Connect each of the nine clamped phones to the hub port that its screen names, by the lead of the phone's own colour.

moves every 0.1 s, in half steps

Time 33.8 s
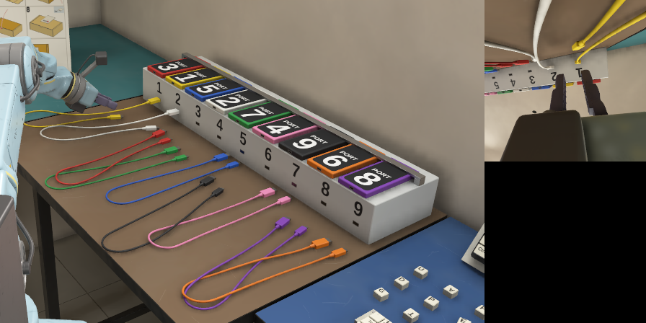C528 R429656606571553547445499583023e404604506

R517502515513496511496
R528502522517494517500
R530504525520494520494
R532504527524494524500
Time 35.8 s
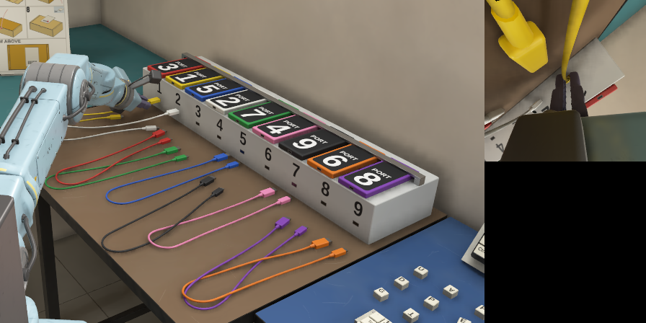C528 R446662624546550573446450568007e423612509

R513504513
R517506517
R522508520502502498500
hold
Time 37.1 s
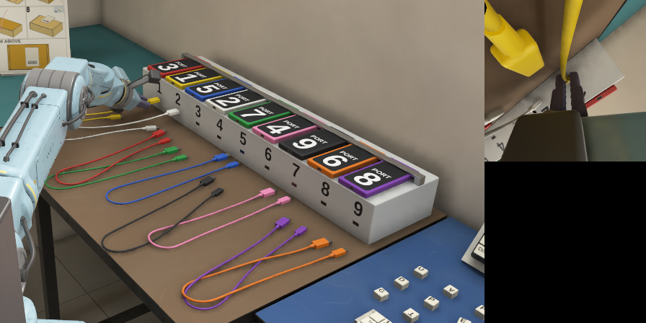C528 R446662624547550573447450569007e423615509

hold
R531506513
R535506513
R539506513
R541506512
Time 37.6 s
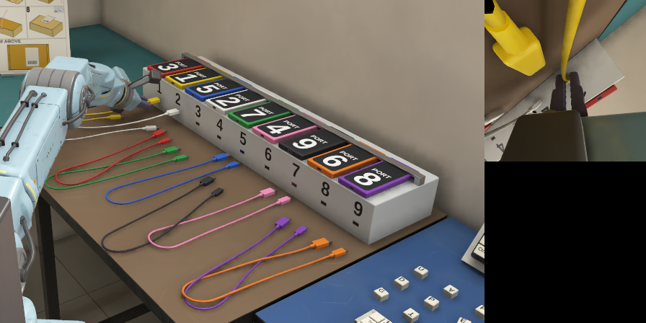C528 R446662624546550573446450568007e424615509

R545506512
R545506514
hold
hold
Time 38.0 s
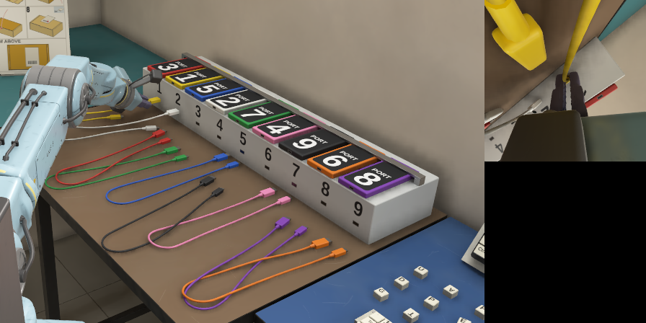C528 R446661624546550573446450568007e424614509

R533508511500502498500
R523504506500502500503
R508502499
R495494488500502498509
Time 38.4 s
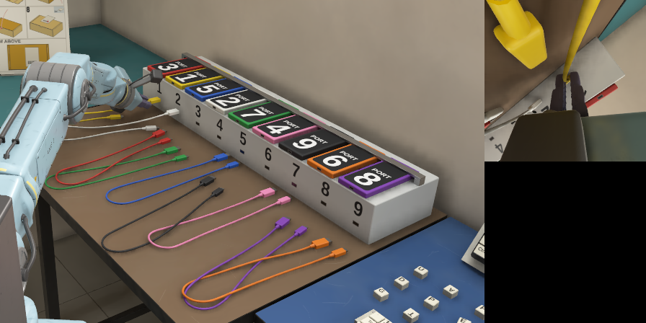C528 R446661623545551573446450568010e424611509

R484478473498500496500e485442489
R470466458495502492500e476424482
R466476459487504487500e467448487
R461492465478506480504
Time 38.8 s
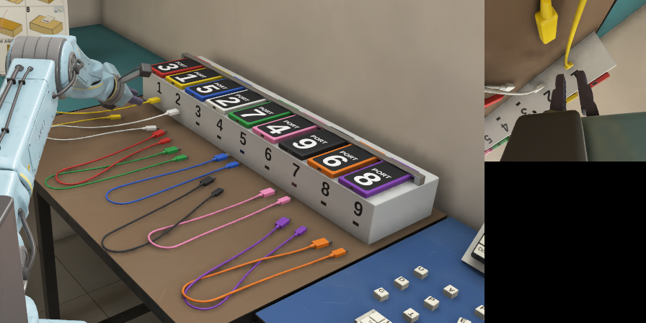C528 R442657617548551571445455570016e419599506

R457502470476508478500
R457502470476508478500
R457504470474506476500
R457504472476506476503
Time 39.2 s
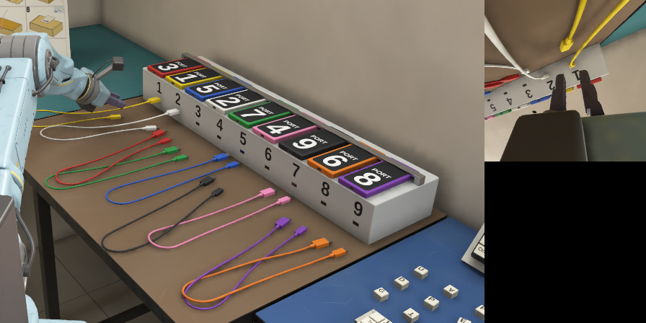C528 R432657610562554558442481579020e409600505

R462512473478506480500
R466520477480506482500
R481530488489504489500
R494536501
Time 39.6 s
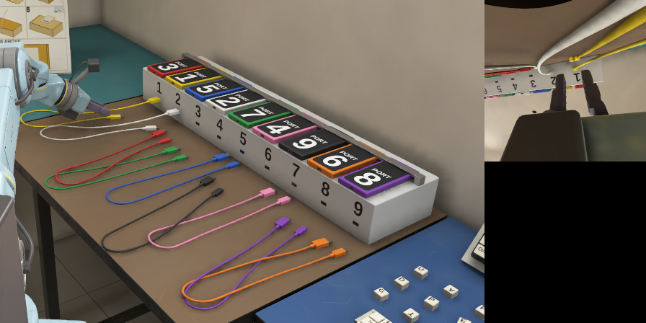C528 R425661605570552548444499583023e402607506

R507526513
R510514519
R514506521500500500500
R518502519
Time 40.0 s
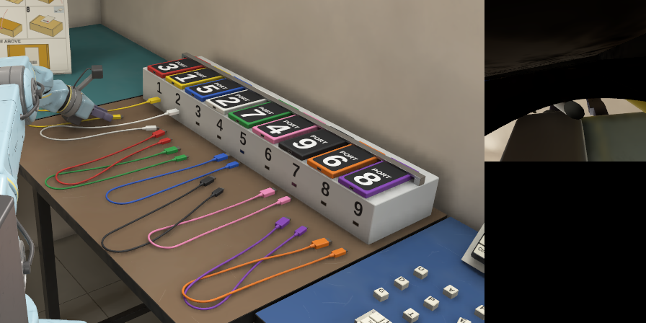C528 R427665609571552548445499583023e403615508

R519502514
R515502511500500500477
R507500507
R500500504
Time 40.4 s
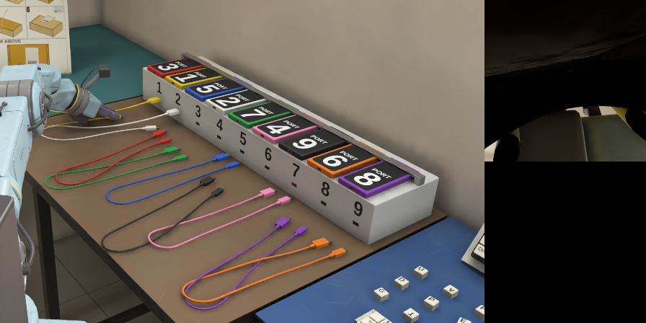C528 R430665611571552547445499583013e405621509

R500500502
R500500502
hold
hold
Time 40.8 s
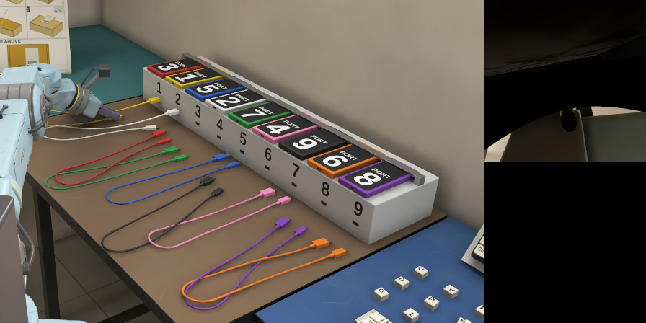C528 R430665612571552547445499583011e406622509

hold
hold
R500486498
R506470495500498500500
R528450496500496500500
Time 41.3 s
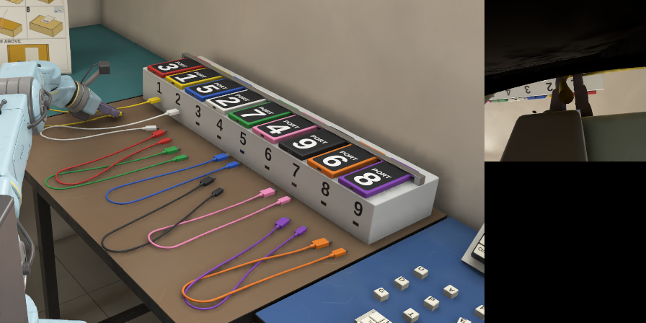C528 R430663611571552548445499583011e406617508

R556440495500496500500
R576434493500494502500
R584438495500492502500
R582448499500494500500
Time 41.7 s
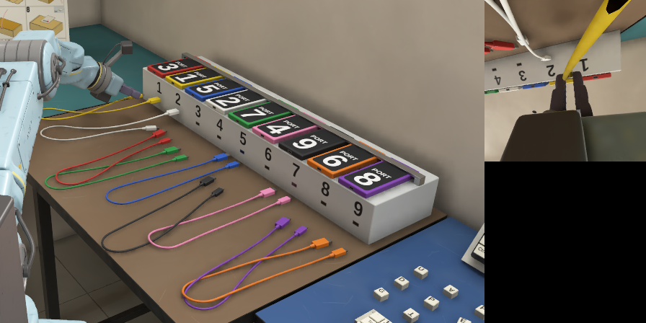C528 R445649610568552551440499580011e414600506

R573464506500496500500
R549480510
R535490509500498500500
R515500507
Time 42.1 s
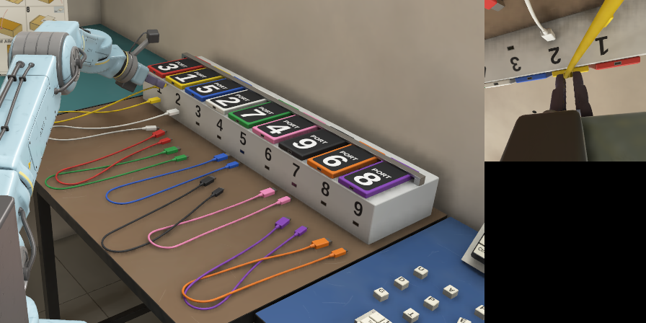C528 R457643611567552553439499579011e422598506

hold
hold
hold
R504500504
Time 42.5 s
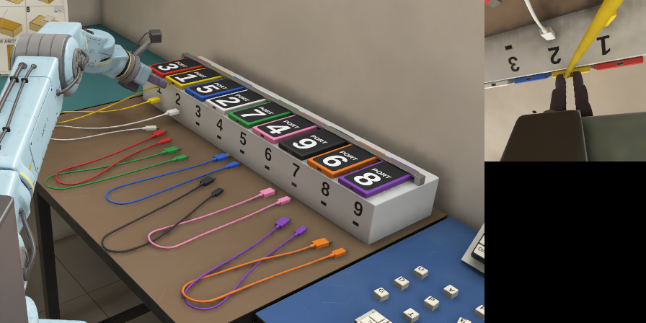C528 R457643612567552553439499579011e422598506

R509500507
R511500507
R511498507502500498500
R517500509
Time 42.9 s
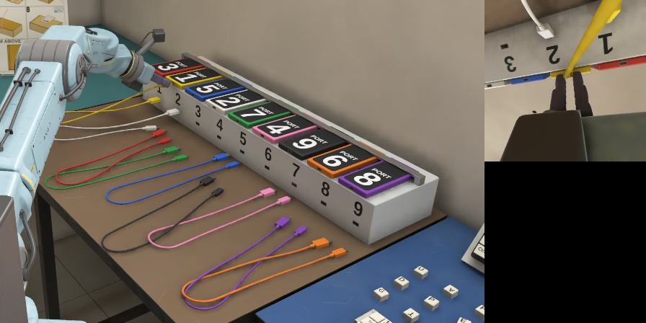C528 R459643613567552553439499579011e423601507

R525502510502502498500
R533502509
R539504509502502498500
R547504508
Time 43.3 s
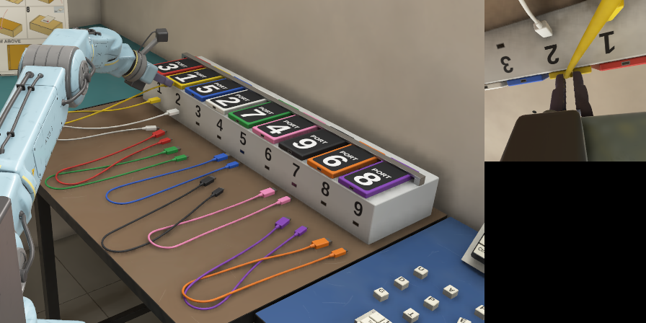C528 R461643614566552554438498578012e425604507

R553506509504504496500
R549506508
hold
hold
hold
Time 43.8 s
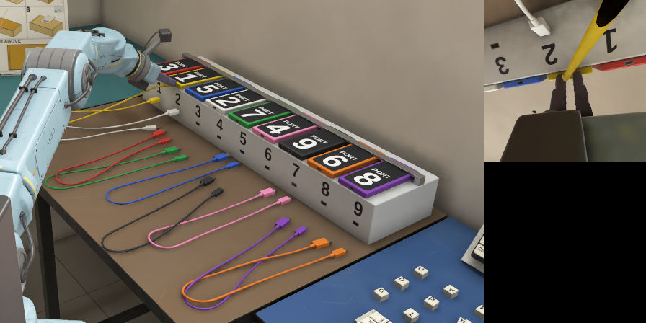C528 R462643615566552555438497578011e426605507

R530504499
R518502498498504496500
R506500497498504498500
R496498496498504500500
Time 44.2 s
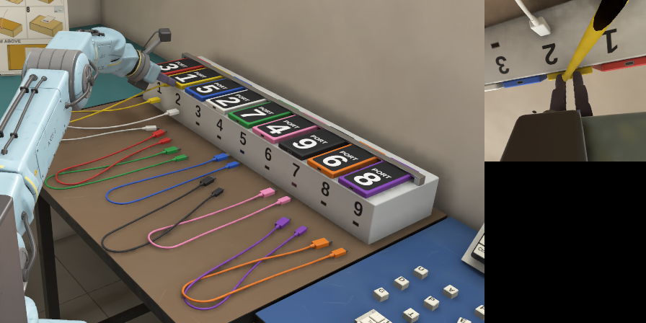C528 R462643615567552554438498578011e426605507

R496498496
hold
hold
R496498496500502500510
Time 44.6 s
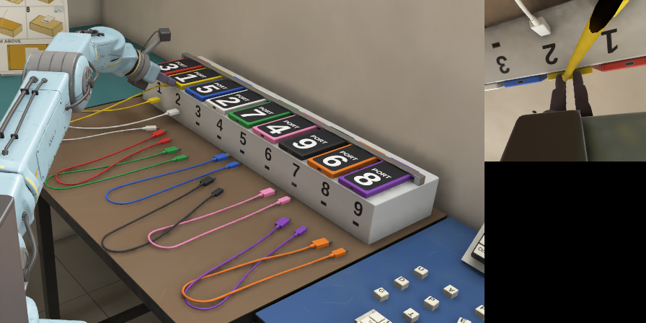C528 R462643615567552553439499579011e425606508

R496498496500500500509
hold
hold
R496494498
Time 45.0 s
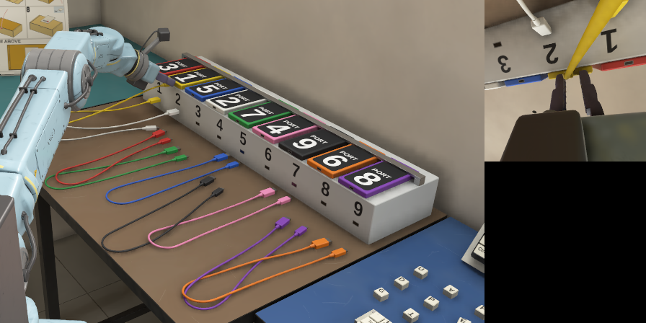C528 R462643615567552553439499579020e425605508

R494486495
R492482483e501454488
R493486466500498500500
R498492454500496500500
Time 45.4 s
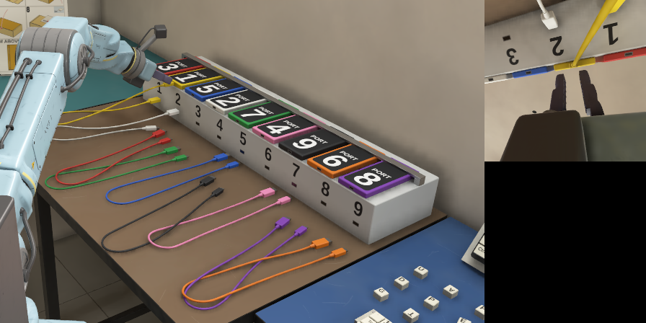C528 R460640610567552554438499578020e425596505

R501504444500496500500
R506516435500494500500
R508528431498494500500
R502542426498494500500
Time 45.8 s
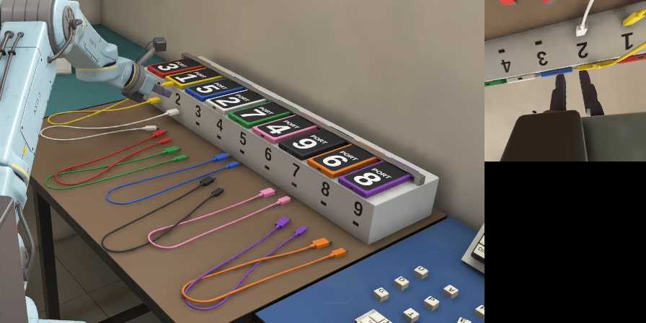C528 R461645596564552557434499575020e422580498

R498552426500494500500e482464479
R496550434500496500500
R499544446500498502500
R497530466500498502500
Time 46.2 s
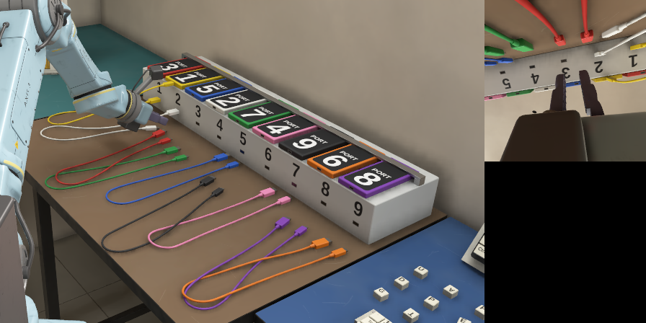C528 R460655583562552559431499573020e418574495

R498518480
R499506492
hold
R500500500
hold
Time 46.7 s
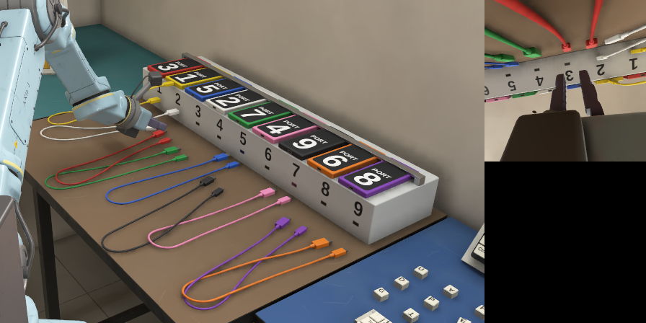C528 R460656581561552559431498573020e418574494

R502504502
R504514504500498500500
R507526507
R509534509498498500500
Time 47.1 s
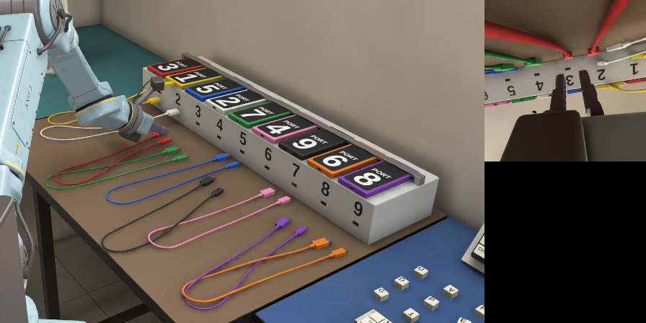C528 R461659582561552560431499572020e418576496

R509534509
R507528507
R505518506500500500480
R500510504
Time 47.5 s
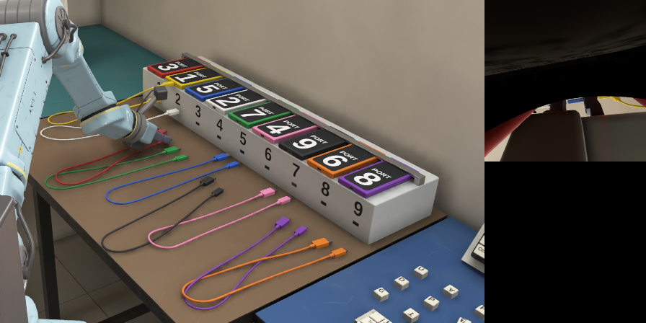C528 R462666584561553560430499572018e419581499

R498502502
hold
hold
hold
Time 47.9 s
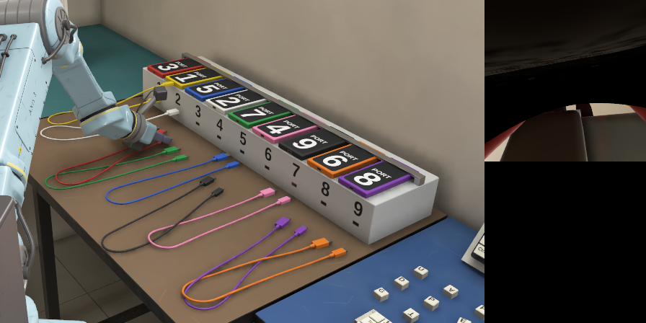C528 R462666584561553560430499572011e419581499

hold
hold
R500490500
R500478502
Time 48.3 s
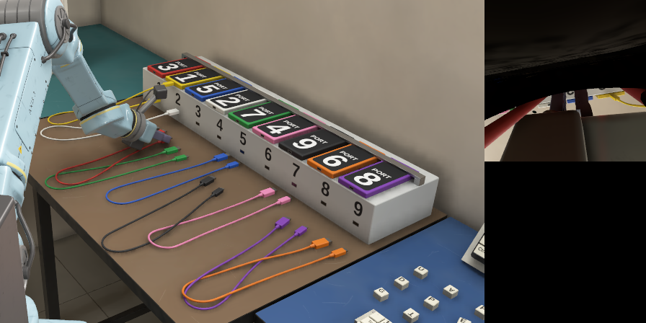C528 R462664584561553560430499572011e419581498

R503456506500502500500
R509440511500506500500
R516426523500512500500
R525428536500516500500
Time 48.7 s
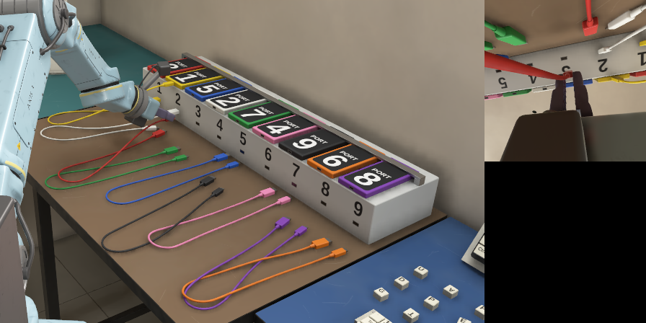C528 R464650588564553556435499576011e420576496

R528442542500514500500
R528466540500508500500
R523482534
R514496523
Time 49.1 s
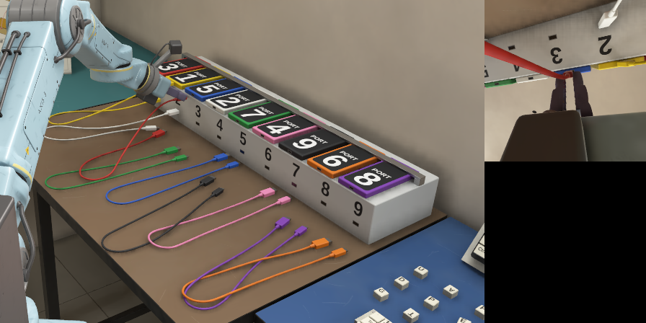C528 R470644595567553552439499579011e425579498

R507498511
hold
hold
hold
R502502502
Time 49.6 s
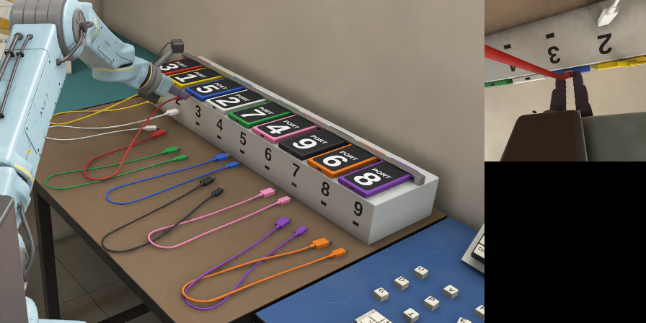C528 R471643596567552552439499579011e426581498

R506502505
R509500507
R509500507
R506500505
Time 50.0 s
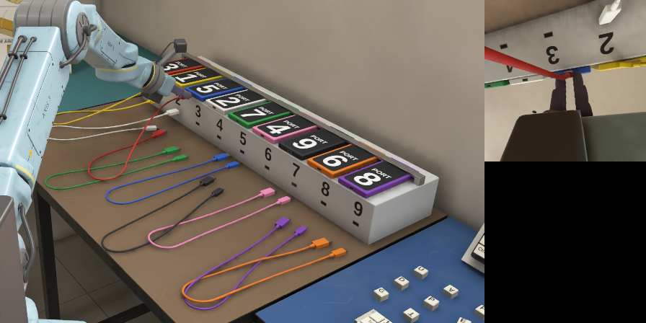C528 R472644598567553552439499579011e427582499

R506500505
R506500505
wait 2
R508500503
hold
R512502503
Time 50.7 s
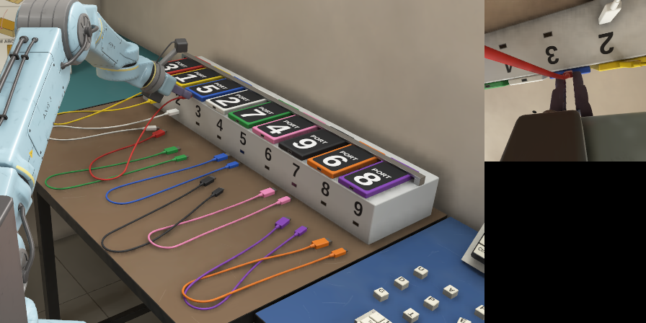C528 R472644598567553552439499579011e428582499

R514502503
hold
R514502503
R514502503
hold
R514502503
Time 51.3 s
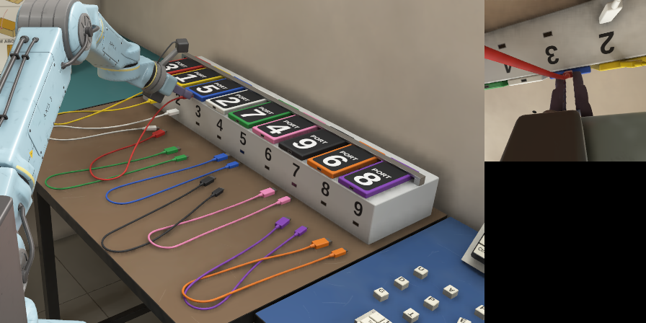C528 R473644598566553553438499579011e428582499

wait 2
R514502503
R516502503
R518502504
hold
R510502503
R498502500500502498510
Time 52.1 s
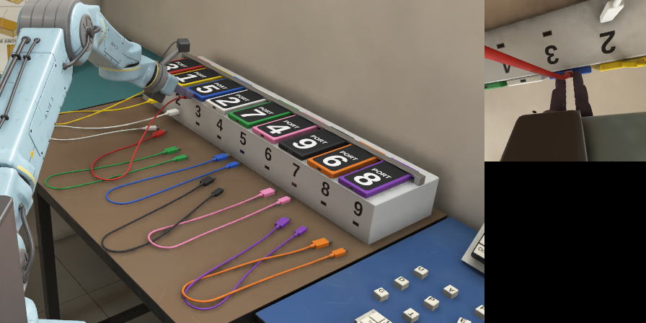C528 R473644598566553553438499579011e428583499

R498502498
R498500498
R498500500
R500500500502500500500
